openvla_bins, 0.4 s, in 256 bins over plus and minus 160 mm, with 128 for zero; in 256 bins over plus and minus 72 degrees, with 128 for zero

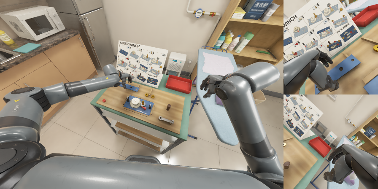R 329 -14 491, -1 61 80, 25 -77 59, 38, tips 17 19 124, 26 74 125, 6 74 125, -13 40 67. L -117 -83 772, 6 63 77, -44 71 -55, 58, tips 17 -9 124, 27 -84 125, 6 -84 124, -13 -40 67. Camera 613, 0 -61 -79

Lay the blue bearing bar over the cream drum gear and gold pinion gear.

128 128 128 128 128 128 102 128 128 128 128 128 128 128 128 128 128 128 128 128 129 131 128 127 127 155 128 128 128 128 128 128 128 128 128 128 128 128
